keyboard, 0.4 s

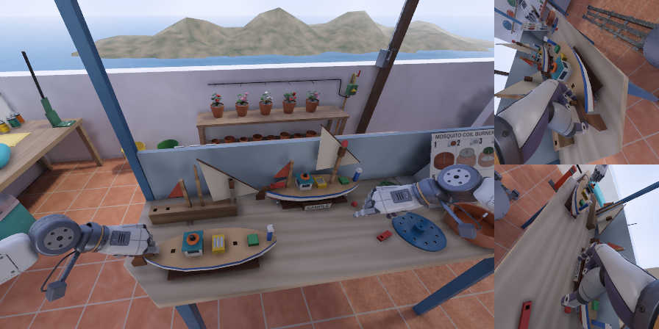R 391 501 388, 2 94 34, -100 1 4, 60, tips 15 -4 124, 15 98 125, 7 44 74, -10 40 66, -22 39 59. L -298 549 295, -8 94 32, -99 -3 -15, 32, tips 15 -15 125, 15 -81 125, 7 -43 74, -10 -40 66, -20 -35 60. Base. Camera 640, 0 61 79, 100 0 0

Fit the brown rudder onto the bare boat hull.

R> d10 f6 q2 L> x2 thumb 0 1 0 little 0 0 1
